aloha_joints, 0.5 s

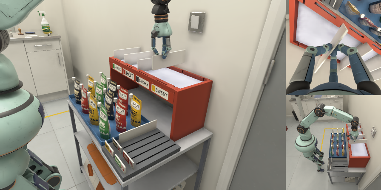R joints 12 39 67 0 62 -103, 620 -139 368, 9 -3 -100, 0 100 -3, 0, tips 0 -12 146, 5 4 145, -5 4 146. Torso joints 306. Base. Camera 57 -773 571, 52 73 -44, 82 -58 2
[0.217, 0.686, 1.177, 0.007, 1.086, -1.792, 0.00, 0.000, -0.012, 0.146, 0.005, 0.004, 0.145, -0.005, 0.004, 0.146, 0.306, 0.000, 0.000, 0.000]

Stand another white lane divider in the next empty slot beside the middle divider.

[0.205, 0.739, 1.158, 0.011, 1.036, -1.782, 0.09, 0.000, 0.007, 0.135, -0.015, -0.009, 0.129, 0.016, -0.009, 0.128, 0.306, 0.000, 0.000, 0.000]
